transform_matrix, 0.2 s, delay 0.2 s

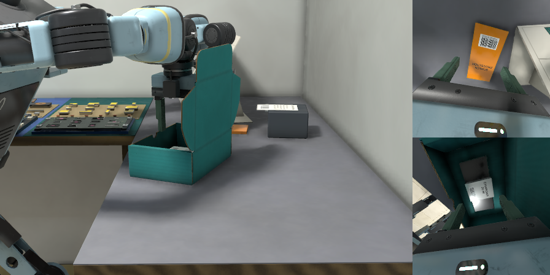R 491 90 95, 0 3 -100, 98 -19 0, 78. L 516 443 69, 0 0 -100, -7 100 0, 93. Base. Camera 799 -1056 383, -20 95 -26, 98 21 0
right matrix: 0.189 0.982 0.005 0.491 0.982 -0.189 0.026 0.090 0.027 0.000 -1.000 0.095; gripper: 0.078
left matrix: -0.997 -0.074 -0.003 0.516 -0.074 0.997 0.004 0.443 0.003 0.005 -1.000 0.069; gripper: 0.093
base: 0.000 0.000 0.000

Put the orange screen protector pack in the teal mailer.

right matrix: 0.185 0.982 0.037 0.483 0.945 -0.188 0.268 0.001 0.270 -0.015 -0.963 0.127; gripper: 0.073
left matrix: -0.997 -0.074 -0.003 0.516 -0.074 0.997 0.006 0.443 0.002 0.006 -1.000 0.070
